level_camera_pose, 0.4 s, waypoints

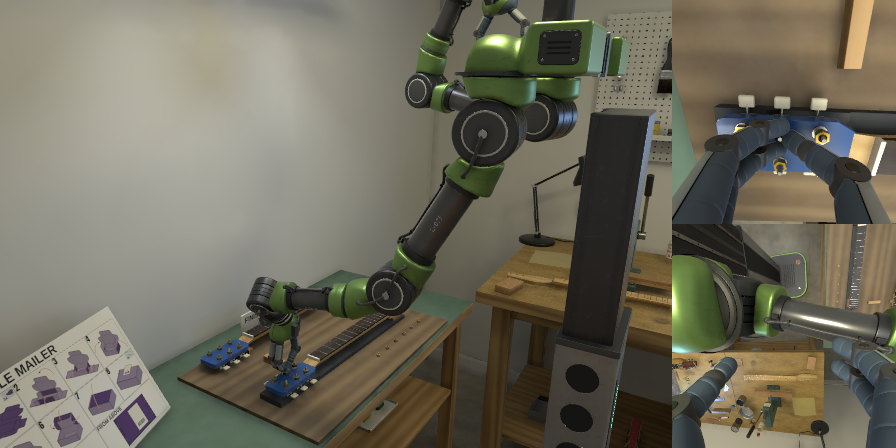R 437 -75 1464, 12 98 -13, -83 17 54, 90, tips 0 -54 146, 12 53 147, -12 53 147. L -129 743 1246, -1 100 -1, 63 1 78, 0, tips 0 7 144, 12 -3 145, -12 -4 145. Base. Camera 1672, 0 27 96, 100 -1 0
R609481616512598487417517554090t500500500i500500500m500500500 L468686562499600499563501578000t500500500i500500500m500500500 B500500500

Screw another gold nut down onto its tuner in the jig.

L468686561500600500596500471000t500496499i500501500m500501500
